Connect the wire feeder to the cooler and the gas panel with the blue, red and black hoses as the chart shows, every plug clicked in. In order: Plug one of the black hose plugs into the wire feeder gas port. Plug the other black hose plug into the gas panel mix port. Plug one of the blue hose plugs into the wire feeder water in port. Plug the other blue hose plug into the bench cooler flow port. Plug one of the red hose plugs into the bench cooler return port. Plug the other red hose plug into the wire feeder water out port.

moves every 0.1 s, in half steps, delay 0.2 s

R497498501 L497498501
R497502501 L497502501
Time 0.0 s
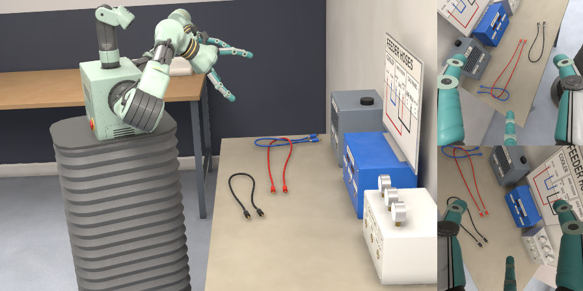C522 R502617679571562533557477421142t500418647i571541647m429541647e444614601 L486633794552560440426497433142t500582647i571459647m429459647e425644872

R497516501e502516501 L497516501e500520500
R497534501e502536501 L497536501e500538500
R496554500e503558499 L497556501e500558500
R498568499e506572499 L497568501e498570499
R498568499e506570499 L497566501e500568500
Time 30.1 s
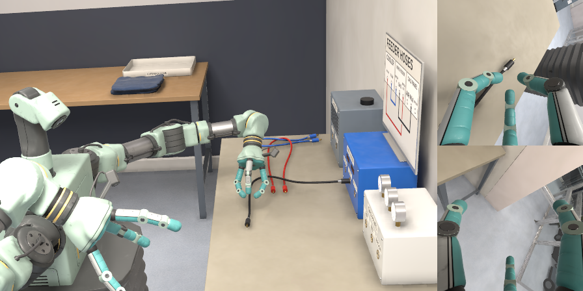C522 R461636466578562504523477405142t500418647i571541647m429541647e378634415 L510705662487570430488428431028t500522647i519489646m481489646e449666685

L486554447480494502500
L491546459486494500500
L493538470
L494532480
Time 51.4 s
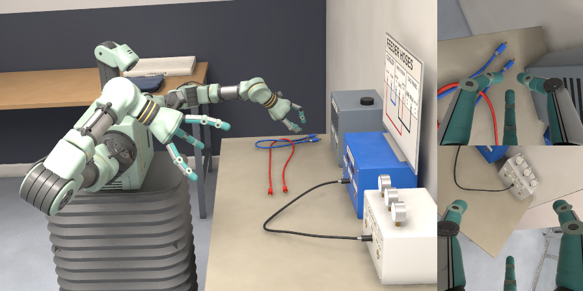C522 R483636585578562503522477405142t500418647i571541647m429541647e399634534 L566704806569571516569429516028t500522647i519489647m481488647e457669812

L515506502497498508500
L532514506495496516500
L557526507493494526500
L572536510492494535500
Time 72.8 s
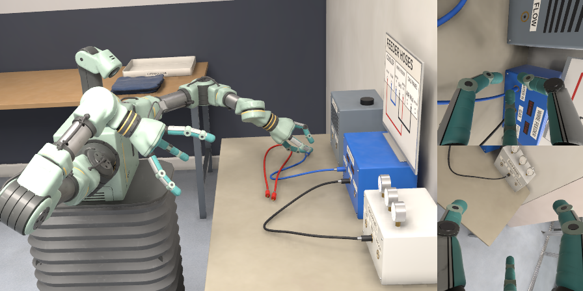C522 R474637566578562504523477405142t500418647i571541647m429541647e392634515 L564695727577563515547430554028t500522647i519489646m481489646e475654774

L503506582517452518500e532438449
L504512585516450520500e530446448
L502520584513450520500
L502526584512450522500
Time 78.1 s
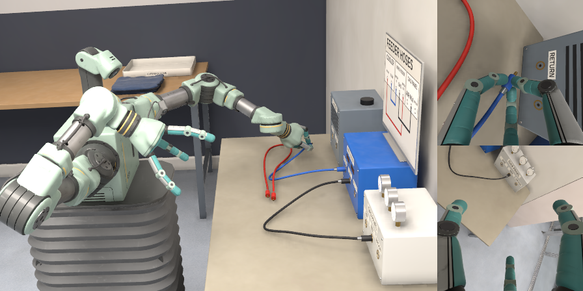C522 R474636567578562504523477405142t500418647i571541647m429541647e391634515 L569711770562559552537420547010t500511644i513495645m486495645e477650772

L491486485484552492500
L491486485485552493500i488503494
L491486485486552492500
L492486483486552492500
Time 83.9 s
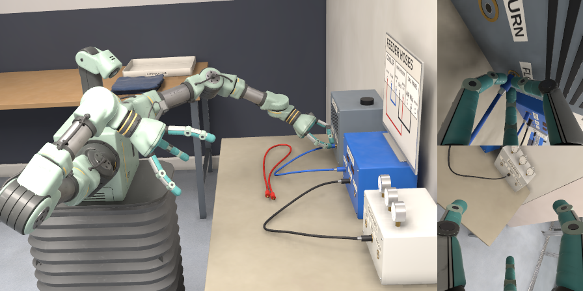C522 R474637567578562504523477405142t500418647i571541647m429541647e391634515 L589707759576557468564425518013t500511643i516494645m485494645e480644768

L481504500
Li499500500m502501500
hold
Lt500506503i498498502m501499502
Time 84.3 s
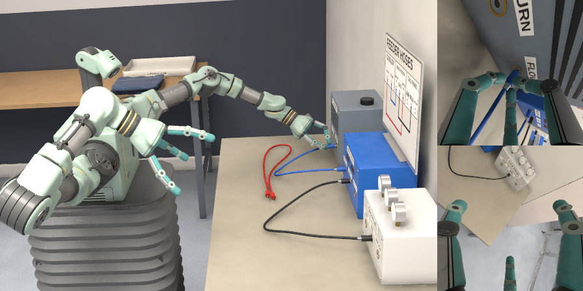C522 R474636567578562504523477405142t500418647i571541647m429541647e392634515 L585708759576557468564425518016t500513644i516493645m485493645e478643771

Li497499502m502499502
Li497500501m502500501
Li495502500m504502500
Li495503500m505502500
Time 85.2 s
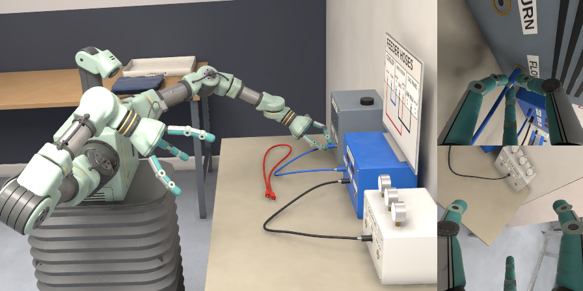C522 R474636567578562504523477405142t500418647i571541647m429541647e392634515 L585709759576557468564425518014t500519647i511494648m487493647e477643771

hold
L503496499
L507498500
L513498499
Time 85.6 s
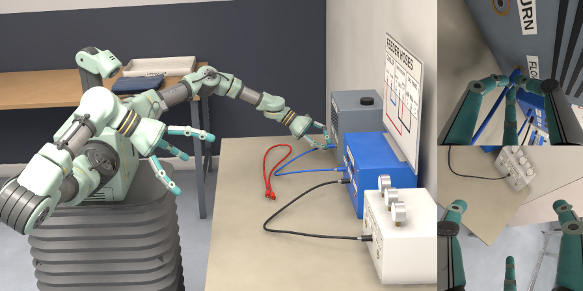C522 R474636567578562504523477405142t500418647i571541647m429541647e392634515 L585708759576557468564425519010t500515645i510495646m489495646e477643771

L518496497t500486493i480512486m521512486
L521496497t500484491i477514483m524513483
L524496496t500483490i475516481m526515481
L525498497
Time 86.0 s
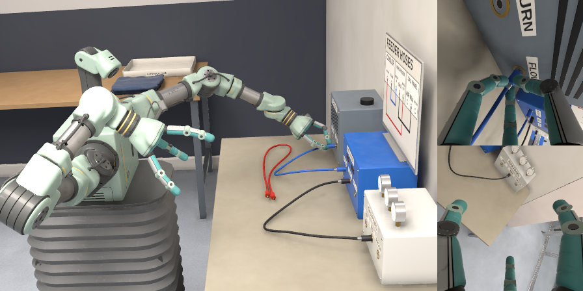C522 R473636567578562504523477405142t500418647i571541647m429541647e392634515 L586708760576557468564425518009t500514645i509493646m489494646e478644770

L528498496
Li476517481
hold
L519500496
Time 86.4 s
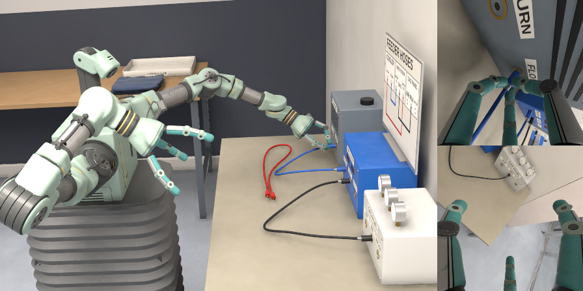C522 R473636567578562504523477405142t500418647i571541647m429541647e392634515 L586708760575558468565426518009t500512643i508491646m489492646e480645768

hold
hold
L508500495
L498500496
L493500496
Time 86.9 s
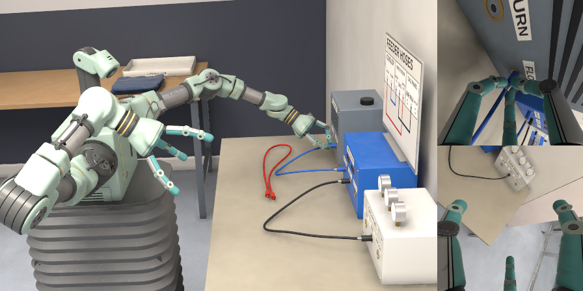C522 R473636567578562504523477405142t500418647i571541647m429541647e392634515 L587708760575558468564426518008t500510643i508491646m489492646e481646767

L490500496t500487493i477517482
L493500496t500492496i484512488m519511487
L496500495t500502501i498503497m505502496
L498498496t500509503i509496501m494495500
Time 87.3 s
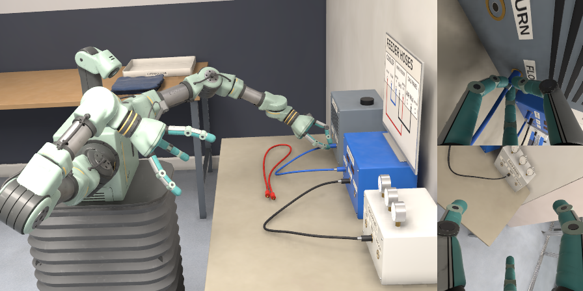C522 R474637567578562504523477405142t500418647i571541647m429541647e392634515 L587708760576557468564425519008t500512644i509493646m488494646e479644769

L497494498t500510503i511495501m492494501
L491480504t500510503i511495501m492494501
L481462512t500505501i506497501m495497501
L466454512498500499500t500501500i501499500m499499500
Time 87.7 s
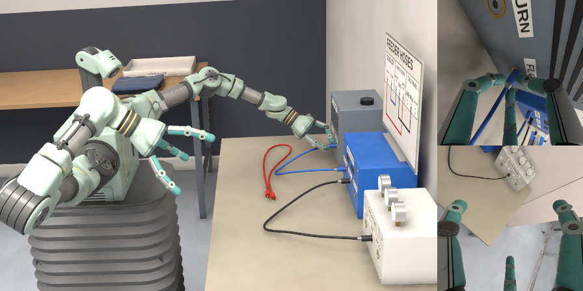C522 R474636567578562504523477405142t500418647i571541647m429541647e392634515 L587708759576557468564425518020t500519646i515491646m485491646e479644769

L469462509t500499500
Lm501501500
L488490500t500499500
hold
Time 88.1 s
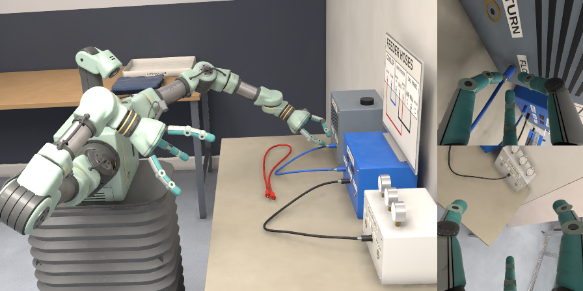C522 R474636567578562504523477405142t500418647i571541647m429541647e392634515 L583703761576557468564425519030t500523647i520488647m480488647e475640773

hold
hold
hold
hold
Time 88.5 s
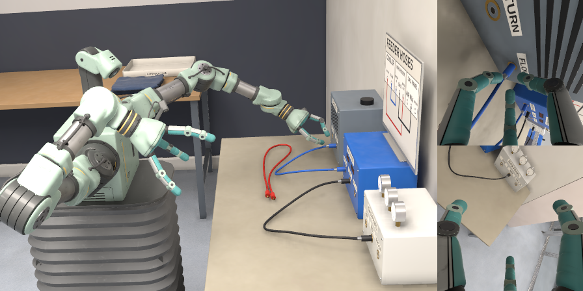C522 R474637567578562504523477405142t500418647i571541647m429541647e392634515 L582702761576557468564425519028t500522647i519488646m481489647e473639774

hold
L480490490503502492500
L459482479506502487500
L428470464510504480500
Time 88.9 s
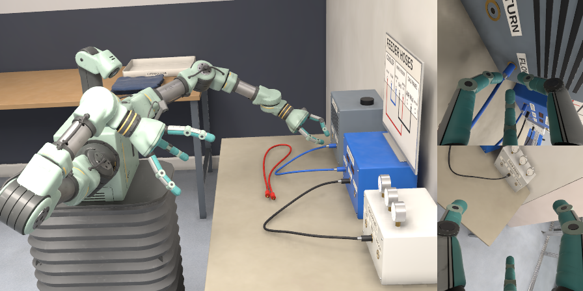C522 R474636567578562504523477405142t500418647i571541647m429541647e392634515 L582702761576557468564425519028t500522647i519488646m481489647e473639774

L408458454513504475500
L403456451515506476500
L409460453513506480500
L416464457512506481500e421522554
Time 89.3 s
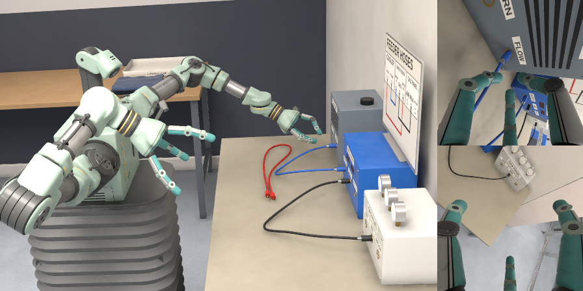C522 R474636567578562504523477405142t500418647i571541647m429541647e392634515 L573698756581550469556419514028t500522647i519488646m481489647e465637781

L413464455513506480500e417548557
L403462451515506476500e409568559
L407460453514506478500e417568550
L418464461513504480500e432562537
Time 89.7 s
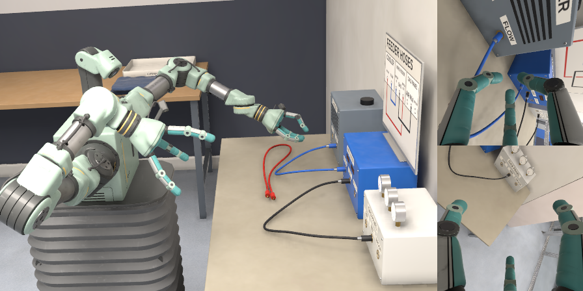C522 R474637567578562504523477405142t500418647i571541647m429541647e392634515 L560693749585544470548412507028t500522647i519488646m481489647e452638790

L435468469510504485500e448556526
L446476473508502486500e459552519
Re498500499 L448478474507504488500e460554515
L435476464511510486500e457546516
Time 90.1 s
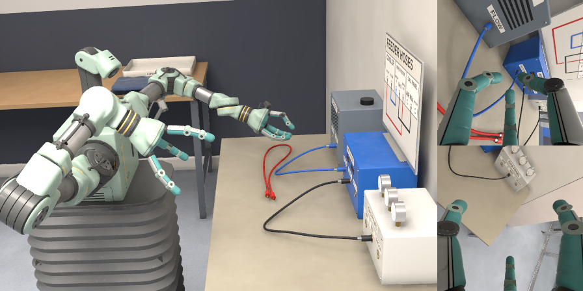C522 R474636567578562504523477405142t500418647i571541647m429541647e391634515 L548688743588537471539408500028t500522647i519488646m481489647e440648797

Re496498502 L421474453514520485500e450536516
L418478442518532490500
L428488438519540496500
L446498440518546502500
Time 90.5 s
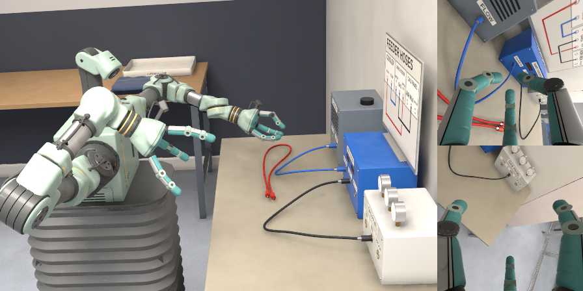C522 R474637567578562504523477405142t500418647i571541647m429541647e391634515 L541685738589533469533406495028t500522647i519488646m481489647e433655800

L461506445516548508500
L471510451514548511500
L477512455514548511500
L479512454513548513500
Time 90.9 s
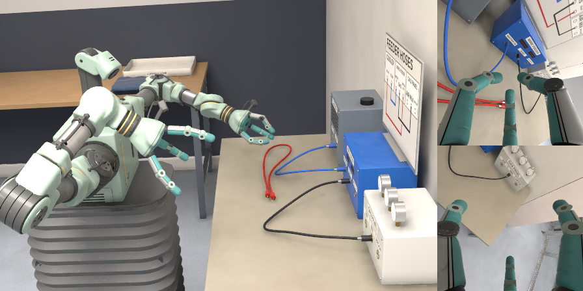C522 R474636567578562504523477405142t500418647i571541647m429541647e391634515 L531685729581537455530407479028t500522647i519488646m481489647e430656801

L480512452513548513500
L480514452515548514500
L479514451515548514500
L479514451515550514500
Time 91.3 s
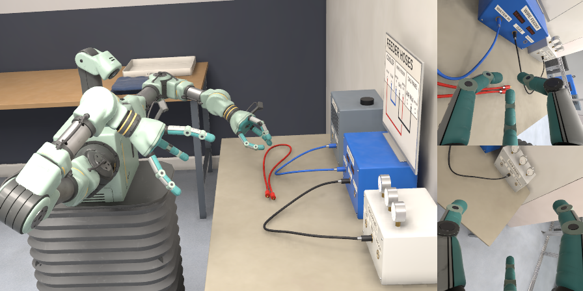C522 R474636567578562504523477405142t500418647i571541647m429541647e391634515 L527688721563547438529412463028t500522647i519488646m481489647e433653800

L480514450515550514500
L480516450513550513500
L482520449514550511500
L482528449514550511500
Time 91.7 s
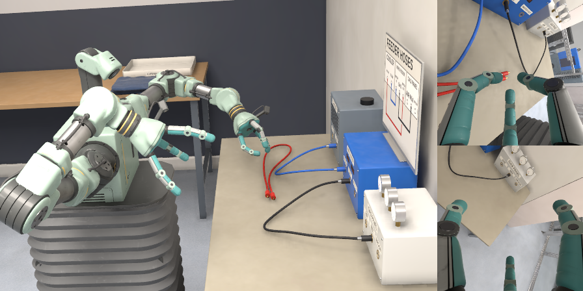C522 R474636567578562504523477405142t500418647i571541647m429541647e391634515 L524691714543556429525417450028t500522647i519488646m481489647e441651797

L487534449517548511500
L490544451518548509500
L495552452517544506500
L497550460515538502500
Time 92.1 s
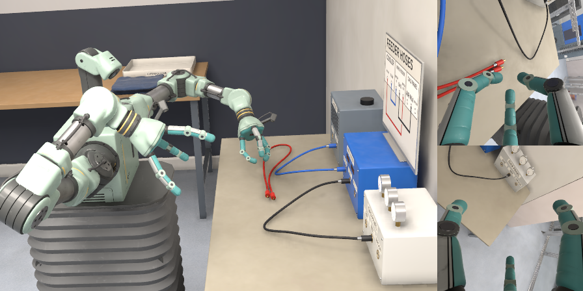C522 R474636567578562504523477405142t500418647i571541647m429541647e391634515 L521695706521564426515423438028t500522647i519488646m481489647e452650792

L497542467512530503500
L497528479509520501500
hold
hold
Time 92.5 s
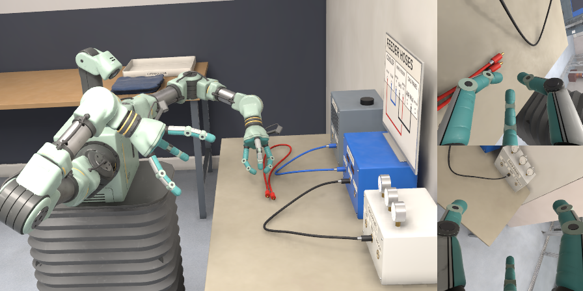C522 R474637567578562504523477405142t500418647i571541647m429541647e391634515 L521703700504570428504428430028t500522647i519488646m481489647e462651786

hold
hold
hold
B506504500
B516511501
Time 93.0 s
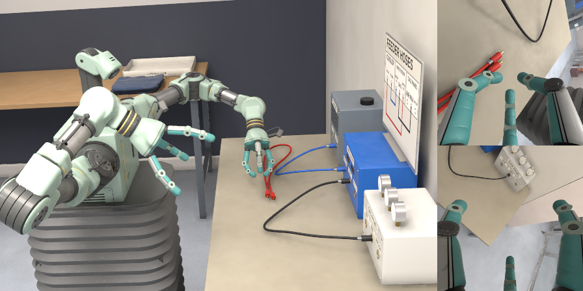C522 R474636567578562504523477405142t500418647i571541647m429541647e391634515 L521704699502571429502429429028t500522647i519488646m481489647e465651784

B525516501
B524516501
B515510500
hold
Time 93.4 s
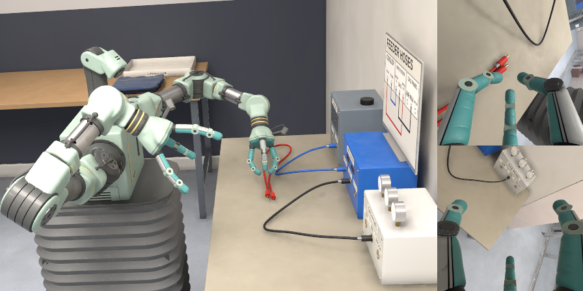C522 R480636570578562504523477405142t500418647i571541647m429541647e396633519 L527704703502571430502430429028t500522647i519488646m481489647e470651787

hold
L485486490
hold
hold
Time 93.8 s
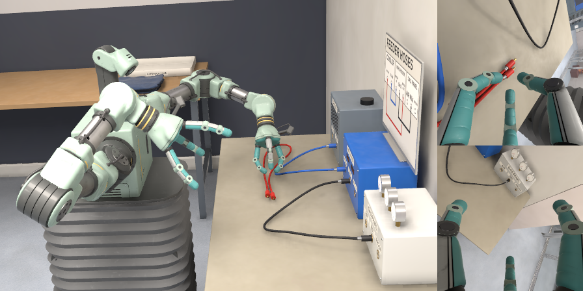C522 R482636572578562504523477405142t500418647i571541647m429541647e400634521 L529704705502571429502429429028t500522647i519488646m481489647e473651790

hold
hold
hold
hold
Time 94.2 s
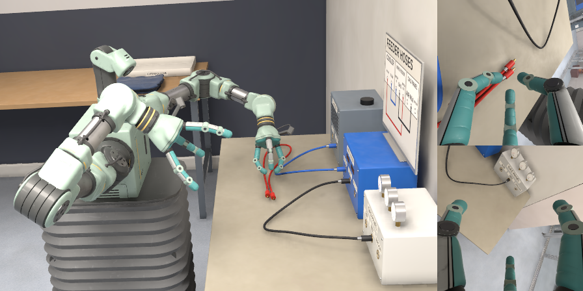C522 R484637572578563504523477405142t500418647i571541647m429541647e400634521 L530705705502571429502429429028t500522647i519488646m481489647e474651789

hold
hold
hold
L499502490507500500500t500494500i496503500m505503500
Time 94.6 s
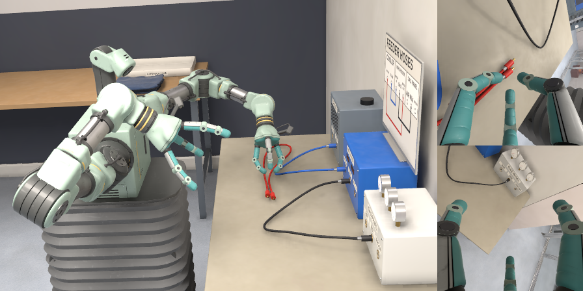C522 R483636572578562504523477405142t500418647i571541647m429541647e400634521 L529704705502571429502429429028t500522647i519488646m481489647e474651789

L497508475516498501500
L496514453529498502500t500494500i496503500m505503500
L498522435539496501500t500496500i496503500m503502500
L500526425546496503500t500494498i494503498m507504497
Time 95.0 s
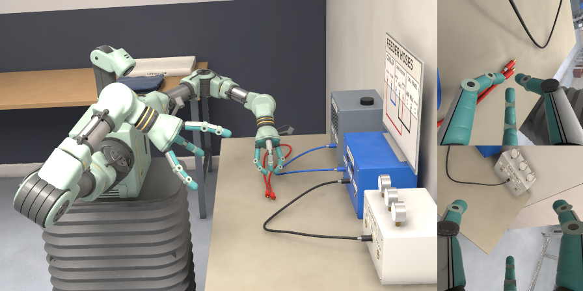C522 R483636572578562504523477405142t500418647i571541647m429541647e400634521 L530705703502574432502432426020t500517647i516491647m485491647e475650788

L501528423548494502500t500499500i497501500m501501500
L500530432542494500500i499500500
L501530446535496501500
L500532467523498500500t500501500
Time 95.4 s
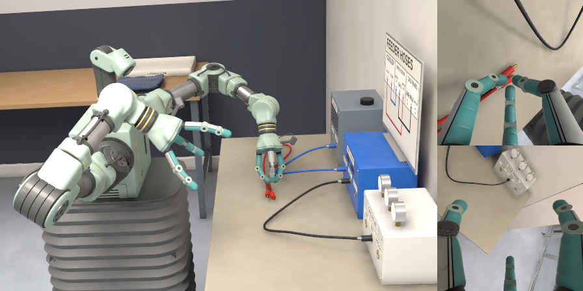C522 R483637572578562504523477405142t500418647i571541647m429541647e400634521 L530710693502587451505451413010t500513646i512493646m489494646e485642778

L497532482
L497530493
L499528497503498499500
L508520491501494498500
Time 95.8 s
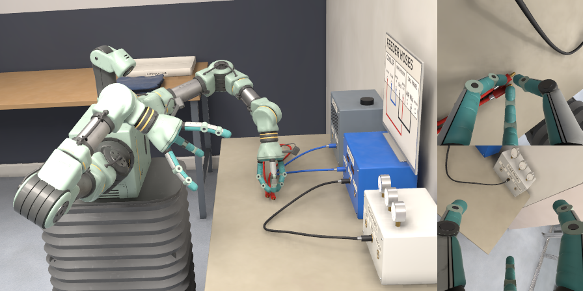C522 R483637572578562504523477405142t500418647i571541647m429541647e400634521 L530715687502593462506462408013t500514647i512493646m488493647e493638767

L519510481501490498500
L526506474500486500500m500498500
L530500467500484500500m500498500e522498462
L533500466498482499500m500498500e522496457
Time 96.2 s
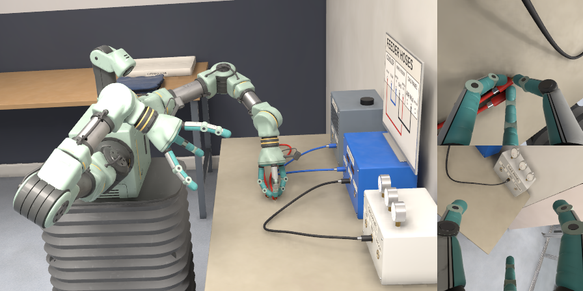C522 R483636572578562504523477405142t500418647i571541647m429541647e400634521 L532718686504593463509463408012t500515647i512493646m487494646e494640764

L531498465498482499500e521496459
L528490470498484499500m500498501
L522478476500488500500
L514466485
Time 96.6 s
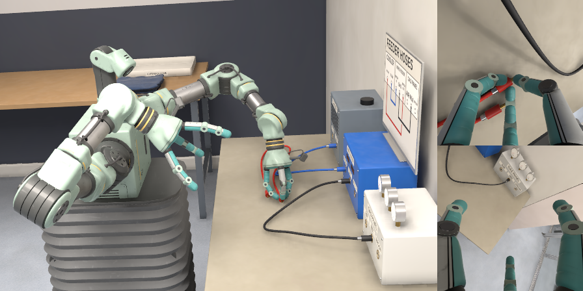C522 R483637572578562504523477405142t500418647i571541647m429541647e400634521 L536718681506593463516463409013t500515647i513493646m487493646e497639759

L505458492
L501464498m500501499
hold
hold
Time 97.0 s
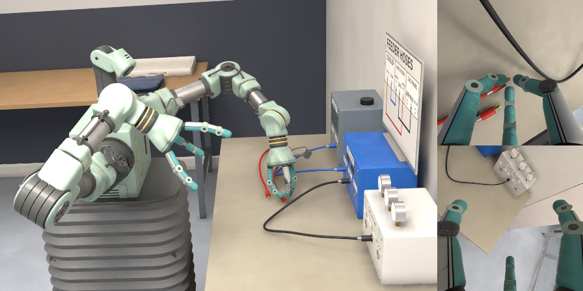C522 R483637572578562504523477405142t500418647i571541647m429541647e400634521 L539715678508593464521463409014t500515647i513493646m487491647e499637756

hold
hold
L495492516492500497500t500505500i504498500m496498500
L490484531482500496500t500508500i506496500m494497500
L486476553469500493500i506497500
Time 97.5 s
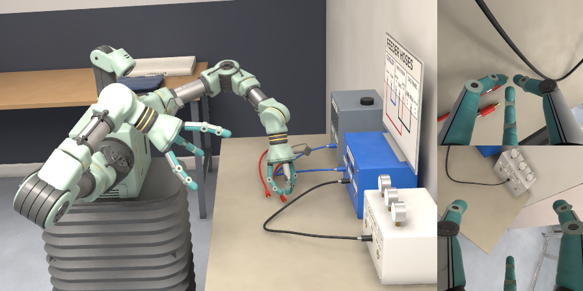C522 R483637572578562504523477405142t500418647i571541647m429541647e400634521 L540712678508593464521463410013t500514647i513493646m487492646e498636756

L481470568459500491500
L479468579453498489500t500501500
L481466580451498488500
L483472569457500490500
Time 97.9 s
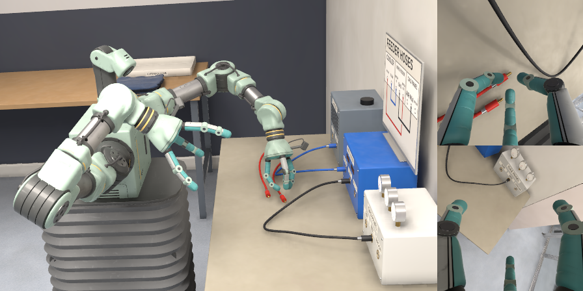C522 R483637572578562504523477405142t500418647i571541647m429541647e400634521 L538710683511588453520452415027t500522647i518489646m482490646e493639767

L486476553468500491500
L490484534480500494500
hold
hold
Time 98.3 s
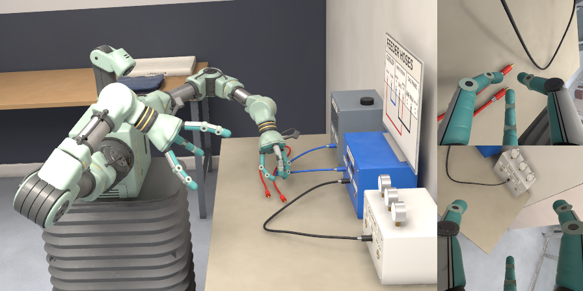C522 R483636572578562504523477405142t500418647i571541647m429541647e400634521 L536705693516574435517433428028t500522647i519489646m482489646e480648783

hold
hold
L501506491506502501500
L503514476515504502500
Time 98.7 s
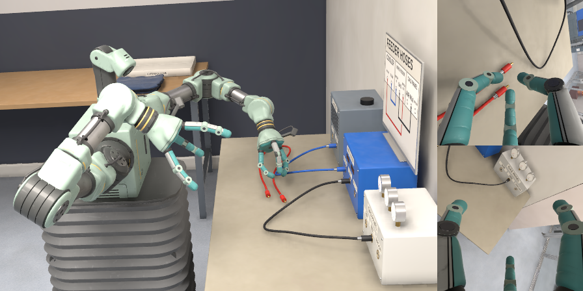C522 R483636572578562504523477405142t500418647i571541647m429541647e400634521 L535704695517571431516429431028t500522647i519489646m482489646e478650786

L508526458527508505500
L512534444533508507500
L513540442535508508500
L511542448532508506500
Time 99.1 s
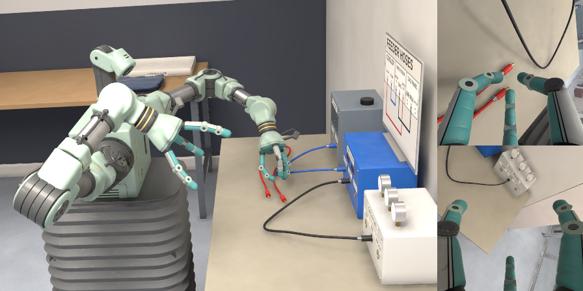C522 R483636572578562504523477405142t500418647i571541647m429541647e400634521 L536706693515575435516433427028t500522647i519489646m482489646e481649783

L507542462523506505500
L503540476e534494450
L509532489504496500500e520504472
L515520498498488499500e511510486
